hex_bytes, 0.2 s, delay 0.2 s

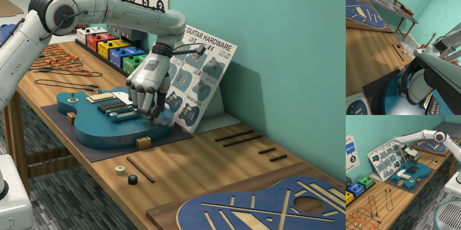R -42 663 1456, 0 100 -2, -49 -2 -87, 0, tips 24 57 149, 28 73 150, 9 62 95, -13 57 84, -30 57 76. Base. Camera 1520, 1 41 91, 100 -2 0

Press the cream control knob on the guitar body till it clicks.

7FF7FE791800800800FFF8008008007FC80D80880080F7F280280E7F3800800800800800800
